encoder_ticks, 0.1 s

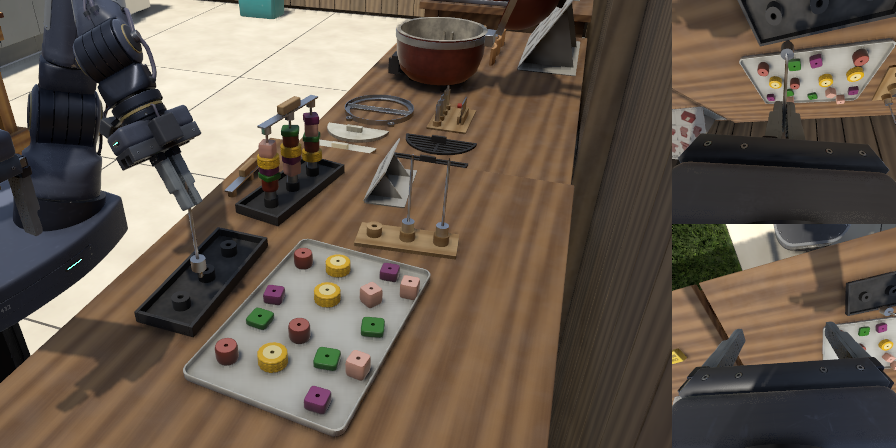R joints -10 12 7 90 -21 85 19, 422 -201 252, 0 0 -100, 0 100 0, 110. L joints -35 14 -4 114 -48 36 50, 469 63 193, 57 -10 -82, 18 98 0, 4. Torso joints 458. Base. Camera 1011 -494 627, -41 74 -54, 88 48 0
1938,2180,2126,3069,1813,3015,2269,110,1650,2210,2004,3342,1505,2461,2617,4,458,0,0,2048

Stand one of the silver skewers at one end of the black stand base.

1938,2180,2125,3070,1813,3015,2269,110,1625,2226,2018,3349,1501,2458,2640,0,458,0,0,2048
